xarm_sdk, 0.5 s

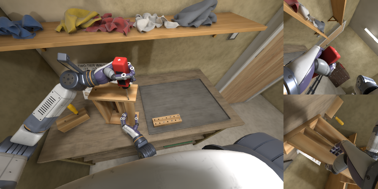R 409 -21 160, 95 -31 -2, 31 95 0, 43, tips 13 18 124, 18 76 126, 3 76 126, -14 77 122, -28 70 109. L 389 -50 501, -69 -73 3, -72 68 -14, 0, tips 23 -40 119, 21 -53 120, 6 -43 118, -12 -44 112, -28 -62 110. Base. Head -14 52. Camera 121 -18 737, 60 -15 -79, -24 -97 0
right.set_servo_cartesian([408.6, -21.0, 159.7, 178.8, 89.1, 160.8])
right.set_gripper_position(380)
right.move_thumb(12.6, 17.8, 124.0)
right.move_index(17.9, 75.6, 125.6)
right.move_middle(2.7, 76.0, 125.8)
right.move_ring(-13.8, 76.6, 122.0)
right.move_little(-28.0, 69.7, 109.5)
left.set_servo_cartesian([389.4, -50.2, 501.1, -76.2, -81.9, 122.9])
left.set_gripper_position(0)
left.move_thumb(22.8, -39.9, 119.3)
left.move_index(20.7, -53.4, 120.2)
left.move_middle(5.8, -43.0, 118.2)
left.move_ring(-12.1, -43.6, 111.8)
left.move_little(-28.1, -61.7, 109.9)
base.move(0.0, 0.0, 0.0)
head.move(-13.9, 52.1)

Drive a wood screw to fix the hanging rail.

right.set_servo_cartesian([410.0, -20.8, 159.9, 177.1, 89.1, 159.8])
right.set_gripper_position(248)
right.move_thumb(18.5, 75.7, 94.0)
right.move_index(19.9, 39.3, 112.6)
right.move_middle(4.0, 53.8, 117.6)
right.move_ring(-13.5, 67.4, 120.0)
right.move_little(-28.0, 69.5, 109.4)
left.set_servo_cartesian([391.4, -49.4, 488.3, -68.9, -82.6, 114.8])
left.move_thumb(20.2, -79.0, 93.8)
left.move_index(20.0, -34.0, 111.9)
left.move_middle(5.4, -40.5, 116.9)
left.move_ring(-11.2, -40.5, 109.8)
left.move_little(-22.6, -56.6, 108.8)
base.move(0.1, 0.0, 0.0)
head.move(-13.8, 52.0)
